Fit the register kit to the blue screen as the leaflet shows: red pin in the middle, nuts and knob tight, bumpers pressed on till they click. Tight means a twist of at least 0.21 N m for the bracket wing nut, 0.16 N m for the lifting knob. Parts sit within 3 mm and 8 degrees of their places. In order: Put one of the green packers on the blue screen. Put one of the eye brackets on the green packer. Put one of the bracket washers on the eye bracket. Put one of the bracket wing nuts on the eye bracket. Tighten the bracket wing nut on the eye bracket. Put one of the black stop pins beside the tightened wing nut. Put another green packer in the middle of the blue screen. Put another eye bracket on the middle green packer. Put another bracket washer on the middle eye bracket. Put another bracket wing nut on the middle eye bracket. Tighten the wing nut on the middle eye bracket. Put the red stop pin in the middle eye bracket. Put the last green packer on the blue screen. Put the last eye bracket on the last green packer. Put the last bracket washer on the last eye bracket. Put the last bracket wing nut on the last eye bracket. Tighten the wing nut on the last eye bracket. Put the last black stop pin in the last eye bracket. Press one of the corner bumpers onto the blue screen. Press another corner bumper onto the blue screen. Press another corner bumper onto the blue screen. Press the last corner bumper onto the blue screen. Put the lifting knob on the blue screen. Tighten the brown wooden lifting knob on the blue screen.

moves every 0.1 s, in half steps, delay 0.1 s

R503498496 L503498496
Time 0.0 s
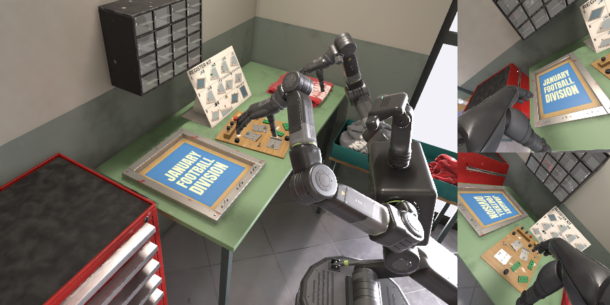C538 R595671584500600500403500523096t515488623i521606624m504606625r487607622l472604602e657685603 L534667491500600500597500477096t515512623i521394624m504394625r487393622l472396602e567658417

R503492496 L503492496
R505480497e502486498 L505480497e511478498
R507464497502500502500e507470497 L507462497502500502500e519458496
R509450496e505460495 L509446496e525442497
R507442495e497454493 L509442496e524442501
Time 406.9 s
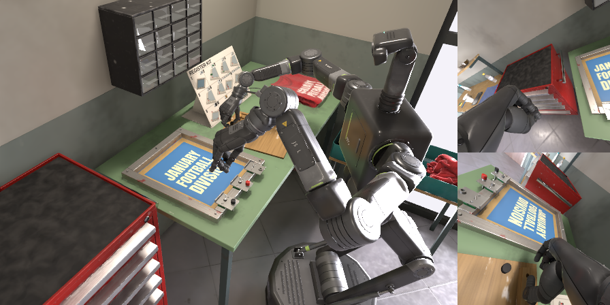C538 R513725588503600502433504426017t517523607i517566607m507544574r490540566l479539560e601656616 L509646421500600500600500499000t513452621i521455623m505449625r488449622l472412610e574642369

R476524583495440505500t500503499i500498499
R482536564497454504500t501509497i502490496m500500498r500500498l500500498
R488544539500472502500t500501500i500499500m499500500r500499500l499500500
R497538516t501505499i501496499m500500499r500500499l500500499
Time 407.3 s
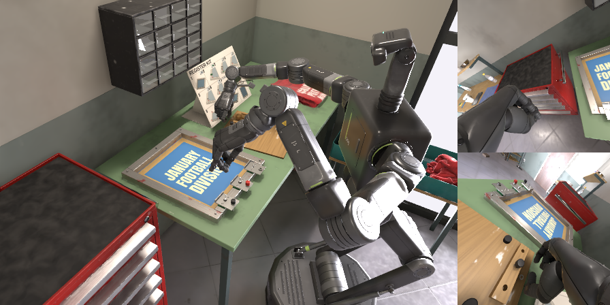C538 R508730602500600499464499407007t517530605i518561605m507544573r490540565l479539559e587664609 L509646422500600500600500499000t513452621i521455623m505449625r488449622l472412610e574642369

Rt500497501i499506502m500500501r500500501l500500501
R502504500t500498501
hold
hold
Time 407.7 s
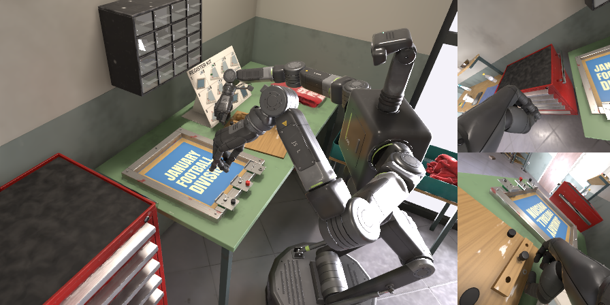C538 R508734604500600499466500406011t518529606i518565607m507544574r490540566l478539559e584667606 L509646421500600500600500499000t513452621i521455623m505449625r488449622l472412610e574642369

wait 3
R500496498
hold
hold
R502496498
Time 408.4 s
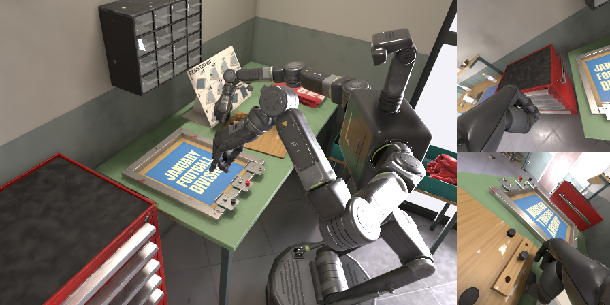C538 R508734604500600500466500406012t517528606i518566607m507544574r490540566l478539560e583667606 L509646421500600500600500499000t513452621i521455623m505449625r488449622l472412610e574642369

hold
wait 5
R501520496
R499540496
R499548496500498500500
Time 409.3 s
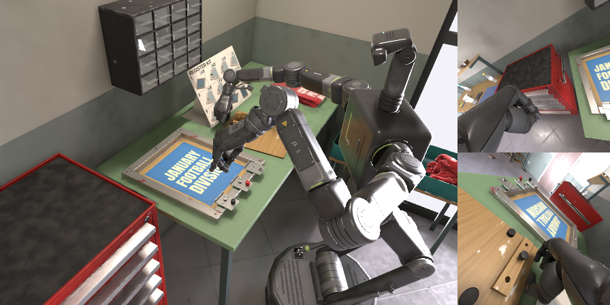C538 R508735604500600500466500406012t517528606i518566607m507544574r490540566l478539560e583668606 L509646421500600500600500499000t513452621i521455623m505449625r488449622l472412610e574642369

R500538500
R502526498
R502518498
R502512498
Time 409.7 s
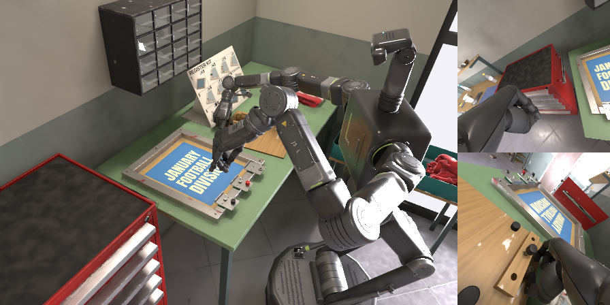C538 R508744603501600500467500406012t517528606i518566607m507544574r490540566l478539560e580672603 L509646421500600500600500499000t513452621i521455623m505449625r488449622l472412610e574642369

R502508500
R502504498
Ri500500501
hold
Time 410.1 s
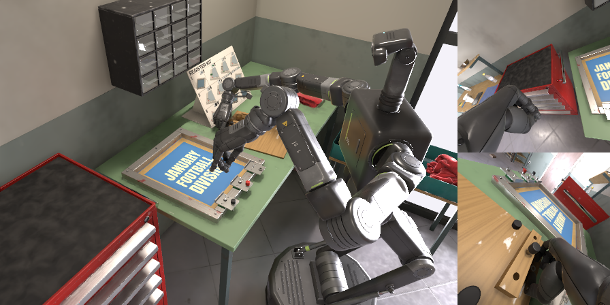C538 R508745603500600500467500406011t517528606i518566607m507544574r490540566l478539560e580673602 L509646421500600500600500499000t513452621i521455623m505449625r488449622l472412610e574642369

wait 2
R502500500t500505500i500496501
R502498500
hold
Ri500495500
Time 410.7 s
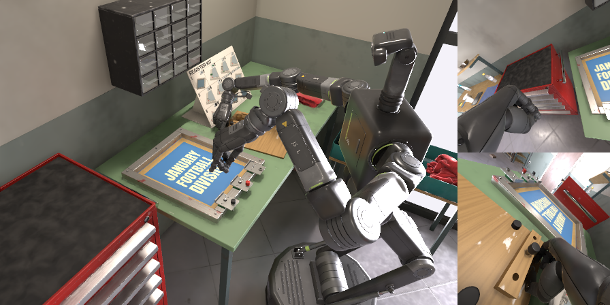C538 R507745603500600500467500406006t517532606i518562607m507544574r490540566l478539560e580673602 L509646421500600500600500499000t513452621i521455623m505449625r488449622l472412610e574642369

Rt500501500
Rt500501500i501495500
Rt500502500i500496500
Rt500503500i500496500
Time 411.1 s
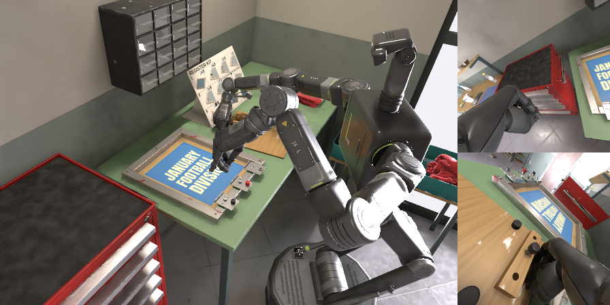C538 R507745603500600500467500406002t517534606i519558607m507544574r490540566l478539560e580673602 L509646421500600500600500499000t513452621i521455623m505449625r488449622l472412610e574642369

Rt500503500i500496501
Rt500500499i500499500
Rt501502498i501497498m500500498r500500498l501500498
R502486500m500500497r500500497
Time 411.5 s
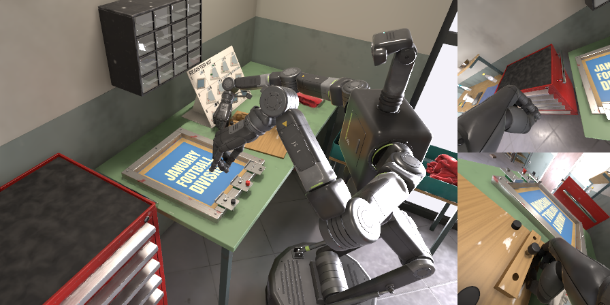C538 R507745603500600500467500406000t517534607i519556608m507544574r490540566l478539560e580673602 L509646421500600500600500499000t513452621i521455623m505449625r488449622l472412610e574642369

R502460498t501504498i501496498m500500497l501500497
R503426496500502502500m500500497r500500497l501500497e523456527
R503398493500504502500m500500497r500500497
R507404475500516500500m500500497l500500498
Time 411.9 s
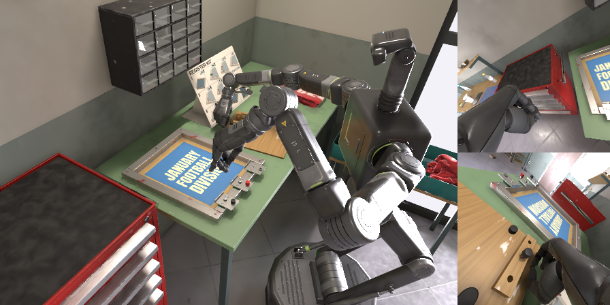C538 R508737603500600500466500406000t518534606i519556608m507544570r490540562l479539556e582670605 L509646422500600500600500499000t513452621i521455623m505449625r488449622l472412610e574642369

R514442448500534500500m500500497r500500497l500500498
R521482425500548498500
R525496415500554500500m500500497r500501498l500501498
R524498409500556500500
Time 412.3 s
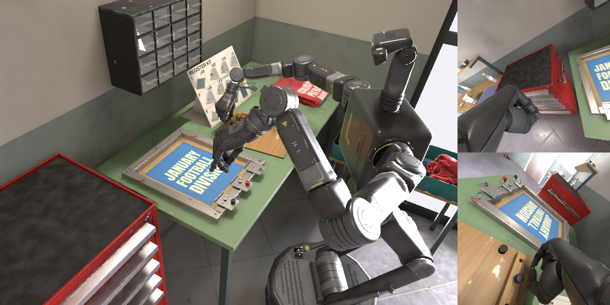C538 R510727593501600501446501416000t518534606i519556608m507544567r490540559l479539554e593662613 L509646421500600500600500499000t513452621i521455623m505449625r488449622l472412610e574641369

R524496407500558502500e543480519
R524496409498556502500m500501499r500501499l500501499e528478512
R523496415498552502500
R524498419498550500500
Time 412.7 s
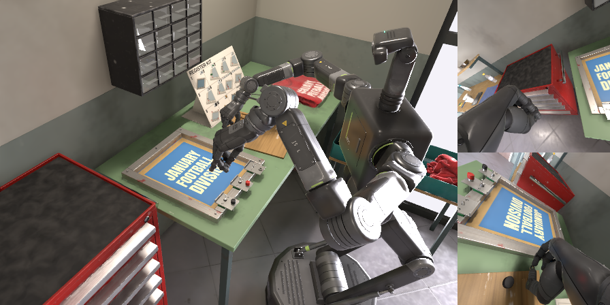C538 R514727577500600501419501441001t518534606i519556608m507544565r490541558l478541552e602658617 L509646421500600500600500499000t513452621i521455623m505449625r488449622l472412610e574641369

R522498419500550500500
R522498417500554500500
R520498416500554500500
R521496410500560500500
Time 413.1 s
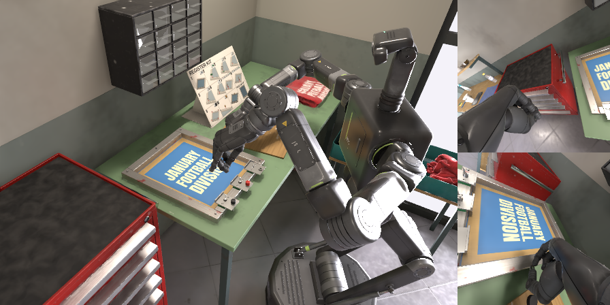C538 R519727561501600501404501471001t518534606i519556608m507545564r490541558l478541552e601657616 L509646421500600500600500499000t513452621i521455623m505449625r488449622l472412610e574641369

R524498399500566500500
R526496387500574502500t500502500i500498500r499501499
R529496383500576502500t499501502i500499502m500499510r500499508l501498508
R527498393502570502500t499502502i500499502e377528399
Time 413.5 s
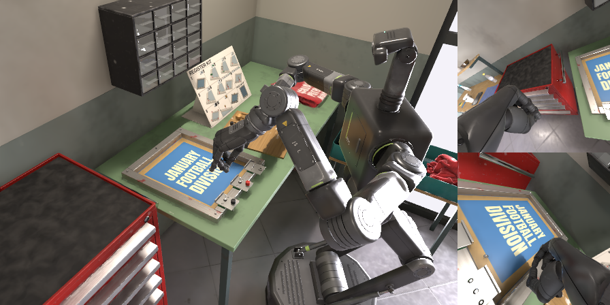C538 R523727541500600500401500515000t518538605i520552606m507545564r490542557l478541552e586661609 L509646421500600500600500499000t513452621i521455623m505449625r488449622l472412610e574641369

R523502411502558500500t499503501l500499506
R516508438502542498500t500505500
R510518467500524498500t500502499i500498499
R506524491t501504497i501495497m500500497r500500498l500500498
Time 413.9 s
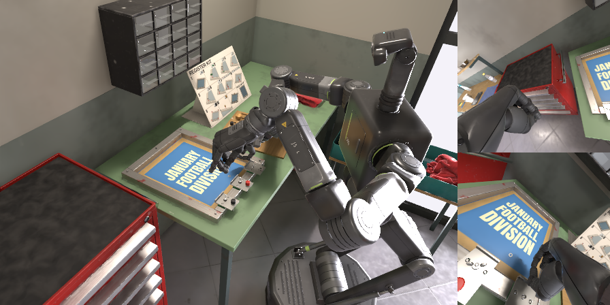C538 R527728526500600500412500548000t517540607i519552608m507544574r490540566l479539559e567667591 L509646421500600500600500499000t513452621i521455623m505449625r488449622l472412610e574641369

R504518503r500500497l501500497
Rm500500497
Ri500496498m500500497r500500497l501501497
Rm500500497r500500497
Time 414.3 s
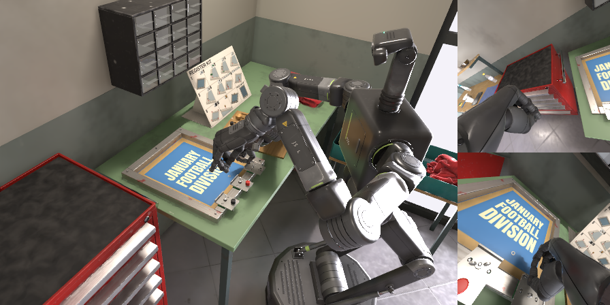C538 R527731525500600500413500550000t518540606i520551608m507544571r490540563l479539557e566669589 L509646421500600500600500499000t513452621i521455623m505449625r488449622l472412610e574641369

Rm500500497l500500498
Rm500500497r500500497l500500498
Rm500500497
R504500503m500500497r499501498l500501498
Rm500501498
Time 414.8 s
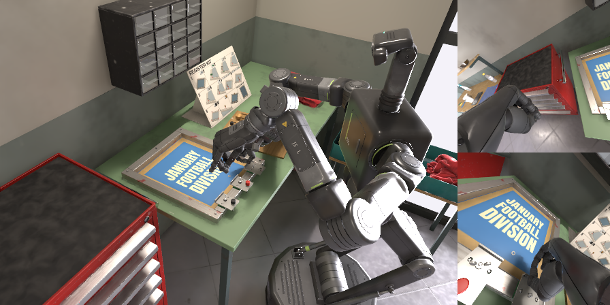C538 R527731525500600500413500549000t518540606i519551608m507544567r491540559l479540554e566669589 L509646421500600500600500499000t513452621i521455623m505449625r488449622l472412610e574641369

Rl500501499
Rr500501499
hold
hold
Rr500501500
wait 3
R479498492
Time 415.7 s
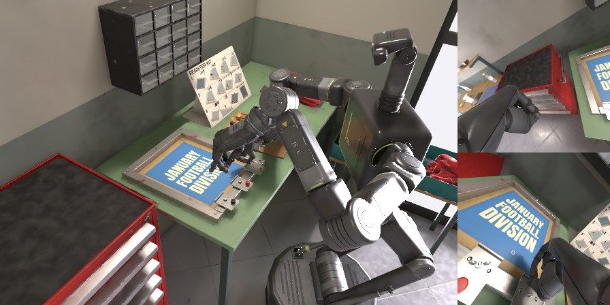C538 R527731525500600500413500549000t518540606i519551608m507545564r490542558l478541552e566669589 L509646421500600500600500499000t513452621i521455623m505449625r488449622l472412610e574641369

R458500484t500502499i500499498m500500501r500500501l500500501
R441504476t500495502i499506500m500498504r500500503l500500503e476498467
R441512476t500490501i499513500m500497506r500498506l501497504e476500465
R454520483t500488501i498513500m499499507r500499504l501498506
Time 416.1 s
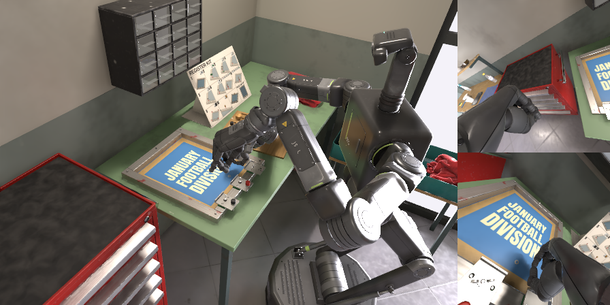C538 R519732522500600500413500550000t517538607i519554607m507543567r490542559l478541554e563669585 L509646421500600500600500499000t513452621i521455623m505449625r488449622l472412610e574641369

R472526488i499509500
R491520496t500496499m500501504r500500502
R498508500t500499499r500500502
Rl500500501
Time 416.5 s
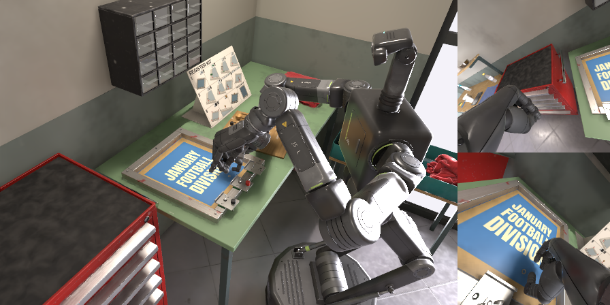C538 R514736520501600500413500549011t517528607i518566608m506543573r490541564l479539559e561671581 L509646421500600500600500499000t513452621i521455623m505449625r488449622l472412610e574641369

Rr500500502
Rr500499501
Rr500499501
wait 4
R502518500
R502538500
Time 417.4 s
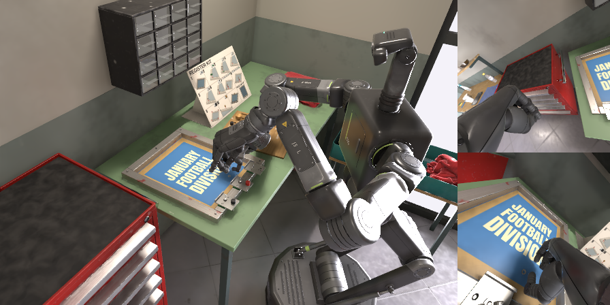C538 R514736520500600500413500549011t518528606i518566608m507543574r490540566l479539560e561671581 L509646421500600500600500499000t513452621i521455623m505449625r488449622l472412610e574641369

R504548501
R502538502
R502528500
R502520500
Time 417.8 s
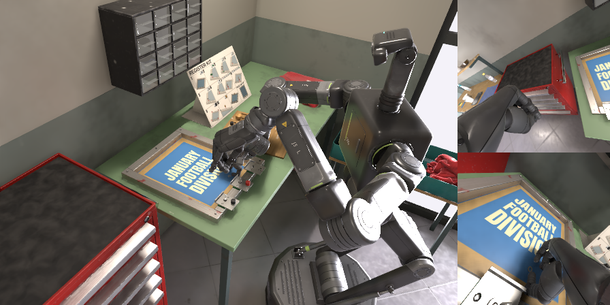C538 R514745520500600500413500550011t518528606i518566608m507543574r490540566l479539560e561675580 L509646421500600500600500499000t513452621i521455623m505449625r488449622l472412610e574641369

R502512500e498502498
R502508500e498498498
R502506500
hold
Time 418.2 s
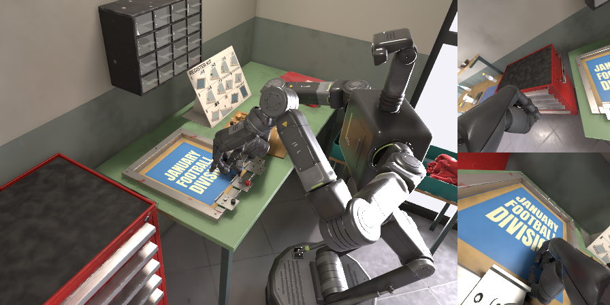C538 R514747520500600500413500550011t517528606i518565607m507543574r490540566l479539560e561676579 L509646421500600500600500499000t513452621i521455623m505449625r488449622l472412610e574641369

hold
Rt500500501
Ri499500502
R502502500t500505500i500496501
R502500502
Ri500495500
